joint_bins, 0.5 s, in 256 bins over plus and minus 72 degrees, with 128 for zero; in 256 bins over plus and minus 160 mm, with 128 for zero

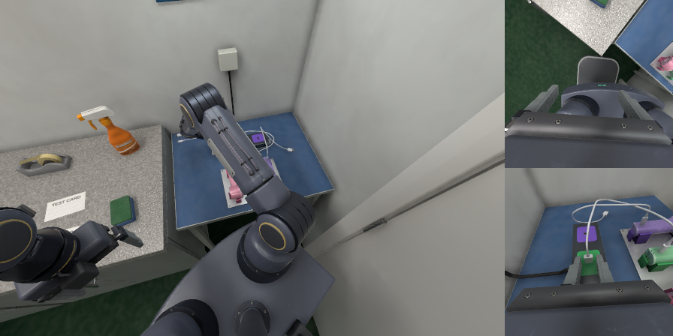R joints -3 67 -23 71 -49 81 143, 475 -415 62, -45 -72 -53, -85 53 0, 26. L joints -35 -6 4 121 -15 78 45, 252 125 309, 0 0 -100, 2 -100 0, 110. Torso joints 537. Base. Head -45 58. Camera 22 -49 737, 38 -38 -85, -71 -71 0

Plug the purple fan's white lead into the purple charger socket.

122 119 129 129 129 138 119 84 128 128 128 128 128 128 128 255 128 128 128 128 128 128
